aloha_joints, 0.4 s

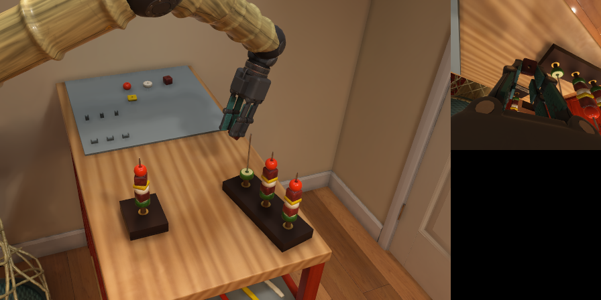R joints 121 17 34 81 141 81 16, 783 -165 141, -40 -12 -91, 29 -96 0, 26. Torso joints 631. Base. Camera 305 -1060 803, 37 72 -59, 90 -42 5
[2.109, 0.297, 0.592, 1.412, 2.468, 1.407, 0.273, 0.23, 0.631, 0.000, 0.000, 0.000]

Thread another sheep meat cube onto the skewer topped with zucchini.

[2.279, 0.412, 0.566, 1.630, 2.359, 1.124, 0.388, 0.20, 0.632, 0.000, 0.000, 0.000]
